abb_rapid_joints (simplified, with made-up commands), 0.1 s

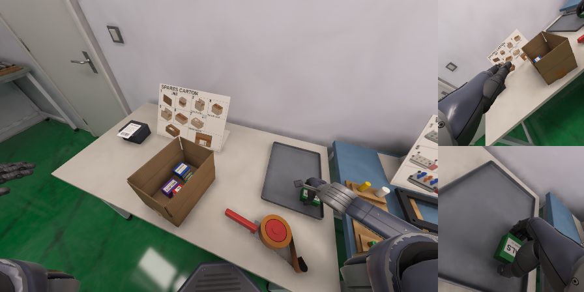R joints 95 70 -121 107 22 -50 72, 398 -403 785, 0 0 -100, 88 -47 0, 71, tips 15 4 124, 21 90 126, 4 89 125, -12 90 122, -28 91 108. L joints 102 58 -32 87 99 -114 -52, 279 501 1062, 21 -15 -97, -79 55 -26, 30, tips 56 -104 74, 27 -144 97, 4 -153 102, -18 -145 97, -40 -123 85. Torso joints 565. Base. Head -3 47. Camera 111 -4 1426, 68 -4 -73, -5 -100 0
T_ROB_R: MoveAbsJ [95.0,70.0,-121.4,107.2,21.6,-50.3,72.1], v10, fine, tool0;
T_ROB_R: g_MoveTo 70.6;
T_ROB_R: Set_thumb [15.1,3.9,124.4];
T_ROB_R: Set_index [21.2,89.6,125.8];
T_ROB_R: Set_middle [4.0,89.4,125.3];
T_ROB_R: Set_ring [-12.3,89.9,121.7];
T_ROB_R: Set_little [-27.6,91.4,108.5];
T_ROB_L: MoveAbsJ [101.6,58.4,-32.4,87.4,99.3,-114.3,-52.2], v10, fine, tool0;
T_ROB_L: g_MoveTo 29.6;
T_ROB_L: Set_thumb [55.7,-103.9,74.5];
T_ROB_L: Set_index [26.8,-143.6,96.6];
T_ROB_L: Set_middle [4.3,-153.4,102.1];
T_ROB_L: Set_ring [-17.7,-145.0,97.5];
T_ROB_L: Set_little [-39.5,-122.9,85.0];
Set_torso [565.0];
Set_base [0.0,0.0,0.0];
Set_head [-3.0,47.0];

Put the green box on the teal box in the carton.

T_ROB_R: g_MoveTo 48.1;
T_ROB_R: Set_thumb [15.1,16.5,124.4];
T_ROB_R: Set_index [21.2,79.1,125.8];
T_ROB_R: Set_middle [4.0,76.8,125.3];
T_ROB_R: Set_ring [-12.3,77.2,121.7];
T_ROB_R: Set_little [-27.6,79.1,109.2];
T_ROB_L: Set_thumb [55.2,-103.5,74.8];
T_ROB_L: Set_index [26.9,-143.0,97.4];
T_ROB_L: Set_little [-39.5,-123.0,84.8];
Set_base [0.0,0.1,0.0];
